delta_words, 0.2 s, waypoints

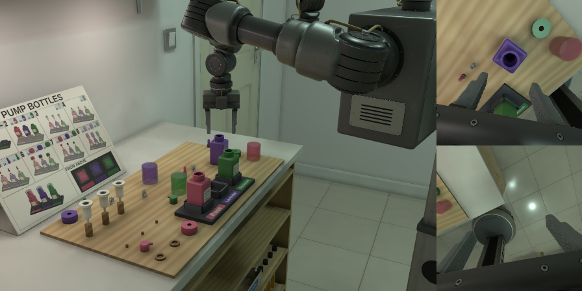R 309 297 1596, 0 100 0, 64 0 77, 110. L 11 458 1337, 1 100 0, 100 -1 1, 66. Base. Camera 595, 0 36 93, 100 0 0

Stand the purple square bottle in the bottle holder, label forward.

R right 0 L left 5 down 4 away 25 ccw 5 tipleft 1 B500500500
